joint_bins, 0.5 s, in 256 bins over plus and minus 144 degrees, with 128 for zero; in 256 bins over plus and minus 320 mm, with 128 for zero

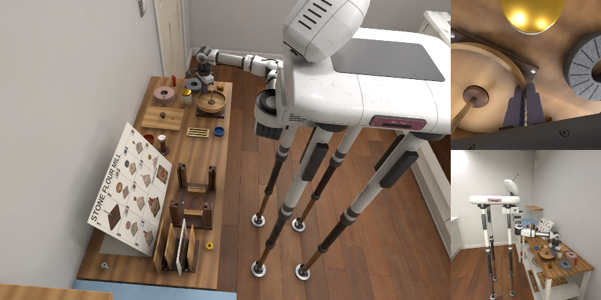R joints 101 86 -94 86 -94 86 -53, 541 -484 61, -1 0 -100, 62 -78 -1, 5. Torso joints 659. Base. Camera 387 745 1073, 1 -63 -77, -100 -8 5

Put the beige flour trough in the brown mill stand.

128 126 128 127 126 127 128 0 128 128 128 128
